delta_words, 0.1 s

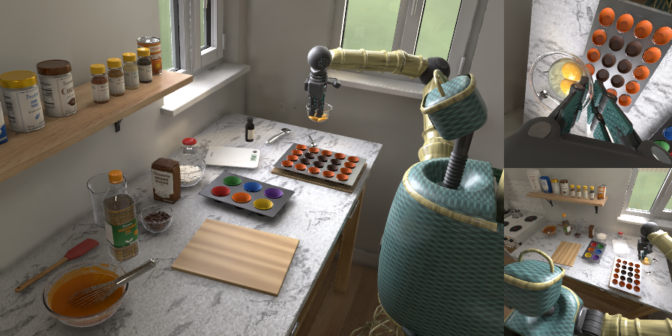R 280 685 1739, 7 98 20, -38 21 -90, 10. Base. Camera 913, 2 48 88, 100 -4 0

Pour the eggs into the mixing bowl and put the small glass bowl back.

R right 6 up 2 near 11 cw 3 close 10 B500500500
